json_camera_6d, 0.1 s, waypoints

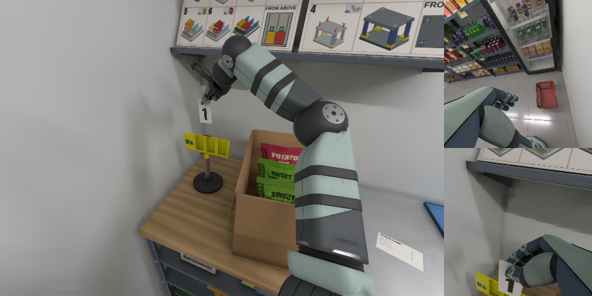R -61 -163 659, -57 49 66, 41 -53 75, 0, tips 12 33 105, 20 45 105, 5 47 105, -9 36 47. L -432 280 -221, -30 67 68, -29 -75 60, 81, tips 13 10 103, 18 -89 104, 3 -89 105, -11 -90 102. Base. Head -47 33. Camera 1575, 0 -84 -55
{"right": {"position": [-0.061, -0.163, 0.659], "rotation": [-0.711, -0.695, -0.107, 0.405, -0.529, 0.745], "gripper": 0.000, "thumb": [0.012, 0.033, 0.105], "index": [0.020, 0.045, 0.105], "middle": [0.005, 0.047, 0.105], "ring": [-0.009, 0.036, 0.047]}, "left": {"position": [-0.432, 0.280, -0.221], "rotation": [-0.910, 0.016, -0.415, -0.288, -0.745, 0.601], "gripper": 0.081, "thumb": [0.013, 0.010, 0.103], "index": [0.018, -0.089, 0.104], "middle": [0.003, -0.089, 0.105], "ring": [-0.011, -0.090, 0.102]}, "base": [0.000, 0.000, 0.000], "head": [-0.819, 0.573]}

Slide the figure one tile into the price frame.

{"right": {"position": [-0.060, -0.163, 0.659], "rotation": [-0.714, -0.691, -0.114, 0.396, -0.532, 0.748], "gripper": 0.000, "thumb": [0.014, 0.046, 0.101], "index": [0.019, 0.040, 0.103], "middle": [0.005, 0.041, 0.103], "ring": [-0.009, 0.035, 0.048]}, "left": {"position": [-0.431, 0.280, -0.221], "rotation": [-0.909, 0.019, -0.417, -0.291, -0.744, 0.601], "gripper": 0.081, "thumb": [0.013, 0.010, 0.103], "index": [0.018, -0.089, 0.104], "middle": [0.003, -0.089, 0.105], "ring": [-0.011, -0.090, 0.102]}, "base": [0.017, 0.007, 0.021], "head": [-0.819, 0.573]}
